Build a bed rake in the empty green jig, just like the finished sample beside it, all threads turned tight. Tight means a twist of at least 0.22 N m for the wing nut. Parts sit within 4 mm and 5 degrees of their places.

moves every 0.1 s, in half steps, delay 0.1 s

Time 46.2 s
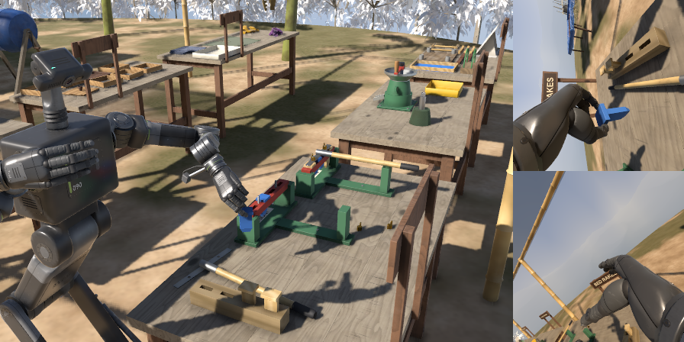C524 R406588484568501574571472435096t515488623i521606624m504606625r487607622l472604602e319664468 L486679587562578508487500599020t515477624i515429625m506455563r490457556l478458551e447657683

L533482608500462500500
L531482608500462500500
L532480607500462500500
L533480608501460502500
L532482607501460502500
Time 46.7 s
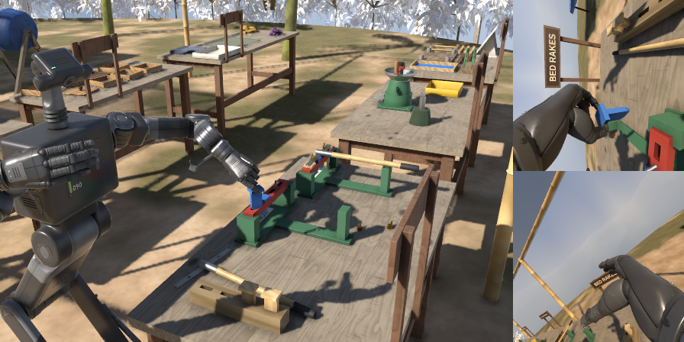C524 R406588484568501574571472435096t515488623i521606624m504606625r487607622l472604602e319664468 L495674618555578530452501588020t515477624i515429625m506455563r490457556l478458551e436648701

L532482607502462499500
L533480608502462499500
L533480608500462500500
L535482607500460500500
L534492603500462500500
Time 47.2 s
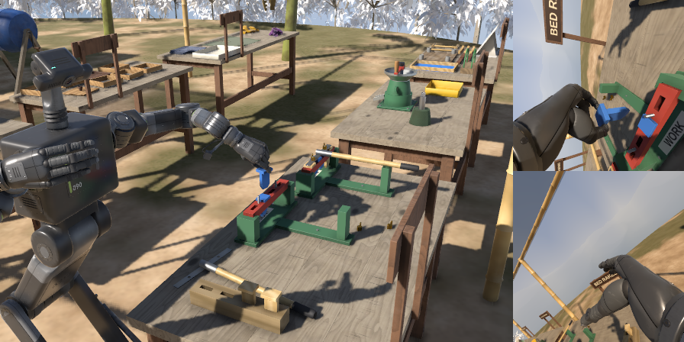C524 R406588484568501574571472435096t515488623i521606624m504606625r487607622l472604602e319664468 L501670643543578545428501569020t515477624i515429625m506455563r490457556l478458551e429642708

L530510591500468500500
L522532571502474499500
L514552547502484499500
L507556522500492500500
L503548508500496500500
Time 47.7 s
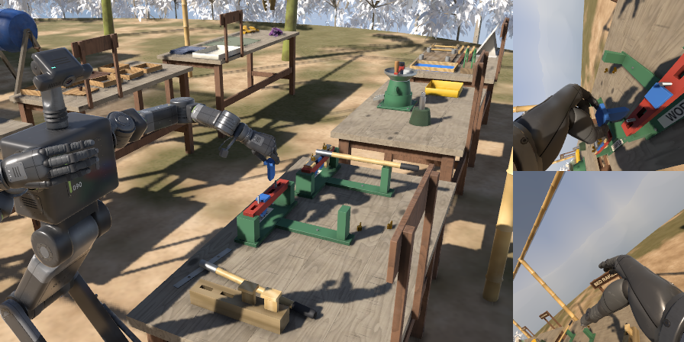C524 R406588484568501574571472435096t515488623i521606624m504606625r487607622l472604602e319664468 L507675665531578555412501548020t515477624i515429625m506455563r490457556l478458551e423639712

L500532500
L499518498
hold
L502500499
hold
